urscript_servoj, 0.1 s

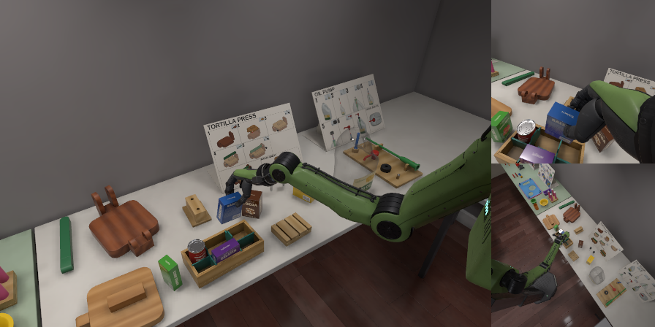R joints 26 1 79 -55 32, 679 -153 990, 27 29 -92, 90 -42 13, 27, tips 16 25 124, 24 68 125, 7 68 125, -10 43 56. Torso joints 856. Base. Camera 245 453 1668, 44 -68 -59, -85 -52 -3
servoj([0.4512, 0.0220, 1.3713, -0.9612, 0.5518])
rq_move(182)
set_thumb([0.016, 0.025, 0.124])
set_index([0.024, 0.068, 0.125])
set_middle([0.007, 0.068, 0.125])
set_ring([-0.010, 0.043, 0.056])
set_torso([0.856])
set_base([0.000, 0.000, 0.0000])

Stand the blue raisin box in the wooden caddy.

servoj([0.4299, 0.0392, 1.3445, -1.0048, 0.5339])
rq_move(221)
set_thumb([0.019, 0.060, 0.110])
set_index([0.022, 0.049, 0.119])
set_middle([0.006, 0.050, 0.118])
set_base([0.000, 0.000, 0.0001])
